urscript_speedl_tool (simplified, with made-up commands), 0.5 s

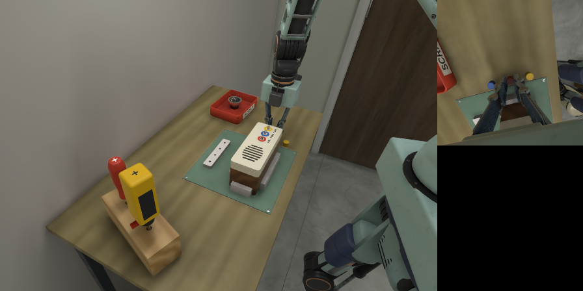R 183 502 666, 1 100 -1, 89 -1 -47, 17. Camera 525, 1 64 77, 100 -2 0

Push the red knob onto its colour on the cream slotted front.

speedl(in_tool([-0.005, 0.000, -0.066, 0.00, 0.00, 0.00]), a=5)
rq_move(255)
